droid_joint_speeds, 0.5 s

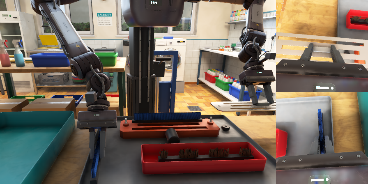R joints 50 63 -102 88 -6 -33 -69, 507 -389 46, 57 -17 -81, -28 -96 0, 15. L joints 77 58 -122 102 -9 -24 -83, 533 229 128, 58 -20 -79, -33 -94 0, 49. Torso joints 886. Base. Camera 945 -440 366, -88 35 -31, 37 93 0

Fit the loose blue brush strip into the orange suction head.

[0.22, 0.23, 0.13, 0.49, -0.46, 0.00, -0.23, 1.00, 0.00, 0.00, 0.00, -0.01, 0.00, 0.00, 0.00, 0.64, 0.000, 0.000, 0.000, 0.000]
